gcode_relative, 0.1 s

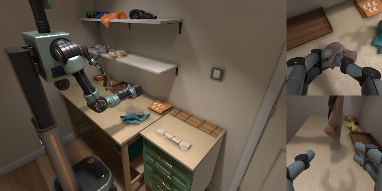R 479 -72 232, 7 95 -30, 98 0 21, 70, tips 0 -44 146, 12 43 147, -12 43 147. L 466 167 342, 51 -26 -82, -46 -89 0, 0, tips 0 7 143, 12 -10 145, -12 -10 146. Base. Camera -213 -1068 816, 60 64 -48, 72 -70 -3

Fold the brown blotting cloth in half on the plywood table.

T1 G91 G1 X0.0 Y0.0 Z0.0 A0.0 B0.0 C0.0 S70.3
T2 G91 G1 X0.6 Y1.0 Z0.0 A-1.6 B0.8 C3.1 S0.0
